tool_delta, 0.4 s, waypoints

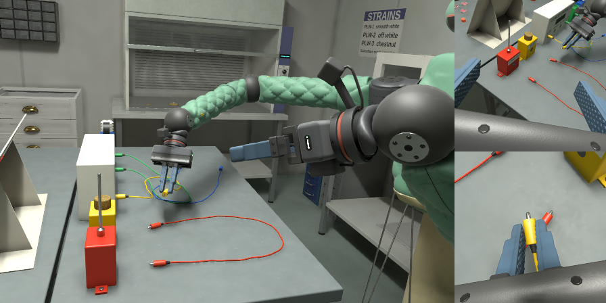R -141 405 959, -7 78 -62, -99 0 10, 13. L 67 150 525, -69 37 62, 69 7 72, 110. Camera 512, 2 28 96, 100 -7 0

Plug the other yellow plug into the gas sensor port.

R530511546468500540487 L500500500500500500500
